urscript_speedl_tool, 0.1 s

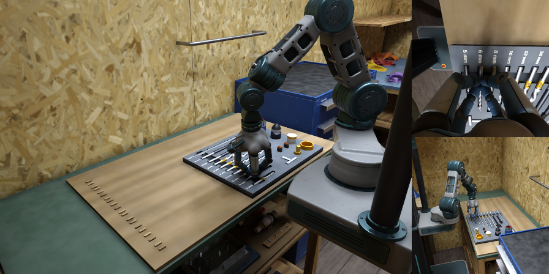R 139 515 848, 9 99 8, 1 -8 100, 4, tips 0 -11 157, 13 0 156, 0 12 157, -12 0 156. Base. Camera 567, -1 42 91, 100 3 0

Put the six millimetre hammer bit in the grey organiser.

speedl(in_tool([0.000, 0.000, 0.000, 0.00, 0.00, 0.00]), a=5)
rq_move(255)
set_thumb([0.000, -0.110, 0.060])
set_index([0.120, 0.000, 0.100])
set_middle([0.000, 0.130, 0.100])
set_ring([-0.120, 0.000, 0.100])
set_base([0.000, 0.000, 0.00])
